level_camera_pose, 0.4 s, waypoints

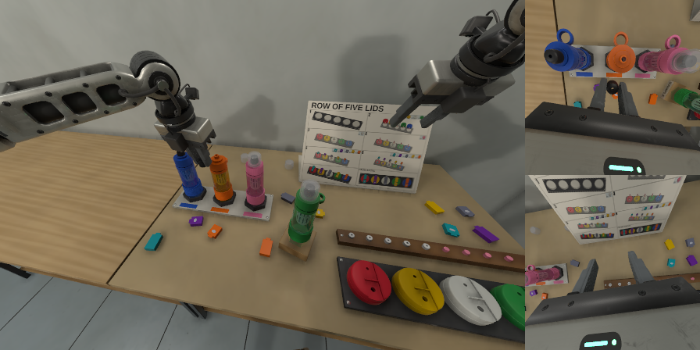R 322 153 365, 4 87 50, 100 0 -8, 55. L -156 262 373, 9 97 24, 94 0 -35, 21. Base. Head -5 40. Camera 1266, 0 64 77, 100 0 0
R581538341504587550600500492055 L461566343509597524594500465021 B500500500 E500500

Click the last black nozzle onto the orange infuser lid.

L468561354498597526600500509000
